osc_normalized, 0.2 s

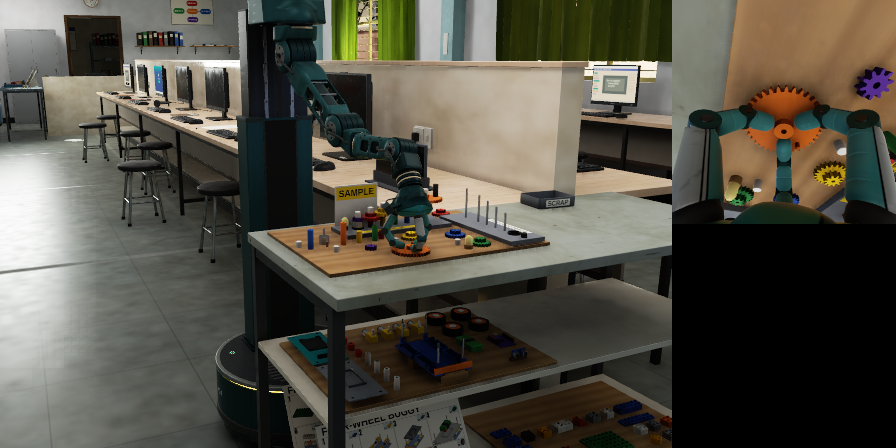R 687 45 785, -1 1 -100, -99 16 1, 27, tips 0 -21 136, 19 11 136, -19 11 136. Base. Camera 2048 -802 1241, -88 42 -24, 43 90 0

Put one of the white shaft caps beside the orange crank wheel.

[0.001, 0.001, 0.071, 0.000, 0.000, 0.000, 0.62, 0.000, 0.000, 0.000, 0.000, 0.000, 0.000, 0.000, 0.000, 0.000, 0.000, 0.000, 0.000]
